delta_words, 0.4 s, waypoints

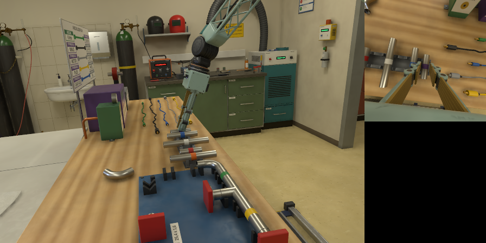R -21 332 1067, -34 94 -6, -17 0 99, 32. Base. Camera 394, -2 29 96, 100 6 0

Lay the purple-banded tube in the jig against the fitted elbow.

R left 5 down 15 tipaway 0 B500500500
